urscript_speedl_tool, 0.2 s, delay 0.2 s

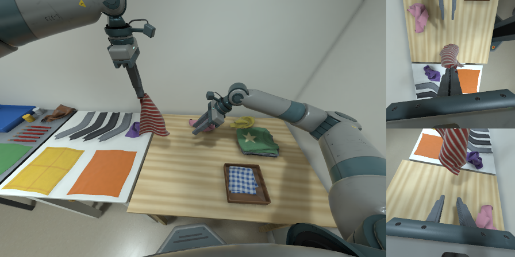R 12 473 441, -61 79 5, 5 -2 100, 36. L -201 266 435, 0 100 0, 11 0 -99, 2. Base. Camera 660, 0 73 68, 100 0 0

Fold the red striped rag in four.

speedl(in_tool([0.032, 0.000, -0.005, -0.03, 0.17, 0.07]), a=5) # right
rq_move(183) # right
speedl(in_tool([0.000, -0.005, 0.004, 0.00, 0.00, -0.65]), a=5) # left
rq_move(250) # left
set_base([0.000, 0.000, 0.00])
